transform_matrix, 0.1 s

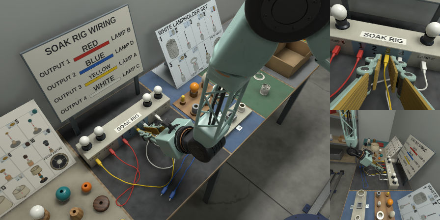R 851 328 82, 79 5 -61, 7 -100 0, 19. Base. Camera 375 679 944, 46 -44 -78, -69 -72 0
matrix: 0.607 0.066 0.792 0.851 0.041 -0.998 0.051 0.328 0.793 0.002 -0.609 0.082; gripper: 0.019
base: 0.000 0.000 0.000

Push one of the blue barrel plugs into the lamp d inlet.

matrix: 0.588 0.272 0.762 0.819 0.165 -0.962 0.217 0.333 0.792 -0.002 -0.610 0.090
base: 0.000 0.000 -0.001
